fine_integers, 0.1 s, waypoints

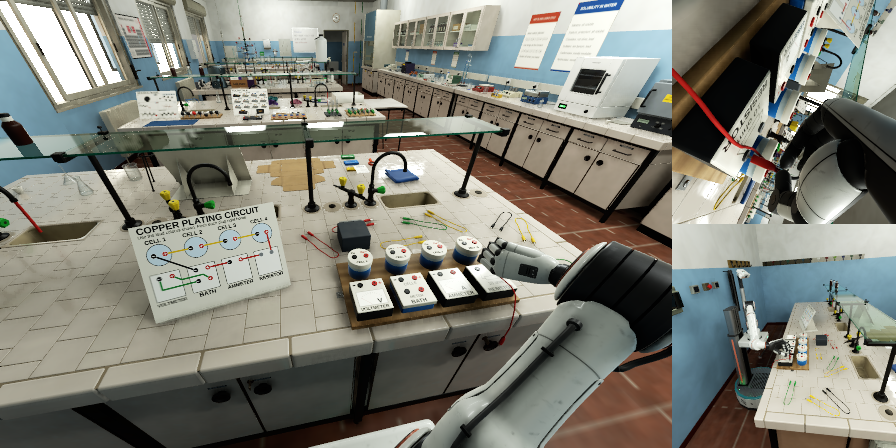R 545 -506 1022, 88 -33 -33, 34 94 -4, 0, tips 24 53 155, 26 80 157, 9 61 106, -14 57 93, -31 56 85. Base. Camera 27 138 1599, 80 -15 -58, -18 -98 0
54475,-50642,102213,3040,18965,-2648,0,2442,5345,15463,2569,8003,15742,889,6141,10554,-1385,5700,9343,-3059,5563,8466,0,0,0

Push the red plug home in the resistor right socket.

54418,-50641,101627,3036,19037,-2659,0,2443,5930,15476,2722,7192,15667,873,6167,10596,-1386,5700,9347,-3038,5553,8406,2,-19,-1
